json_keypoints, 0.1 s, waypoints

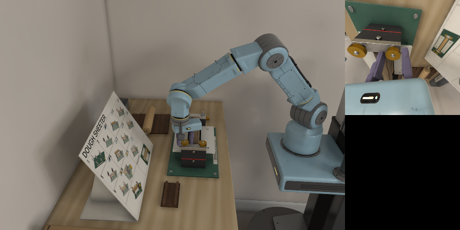R 580 194 125, 0 0 -100, 95 31 0, 38. Base. Camera 521 1126 783, 8 -86 -50, -100 -9 -1
{"arm": {"points": [580.5, 194.6, 245.2, 552.6, 185.3, 125.3, 607.9, 203.2, 125.1]}, "base": [0.0, 0.0, 0.000]}

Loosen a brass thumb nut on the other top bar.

{"arm": {"points": [581.8, 186.2, 244.9, 552.9, 191.7, 125.0, 609.9, 180.5, 124.9]}, "base": [0.0, 0.7, 0.000]}
